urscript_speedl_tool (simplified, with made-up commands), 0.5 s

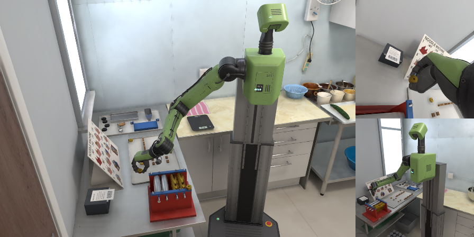R -225 953 1169, -18 98 12, -95 -20 22, 17, tips 15 30 124, 24 62 126, 6 62 126, -10 42 56. Base. Camera 1973, -2 49 87, 100 3 0

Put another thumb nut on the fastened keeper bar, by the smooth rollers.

speedl(in_tool([0.079, -0.167, -0.056, 0.36, 0.07, 0.51]), a=5)
rq_move(248)
set_thumb([0.000, 0.000, 0.000])
set_index([0.000, 0.000, 0.000])
set_middle([0.000, 0.000, 0.000])
set_ring([0.000, 0.000, 0.000])
set_base([0.000, 0.000, 0.000])
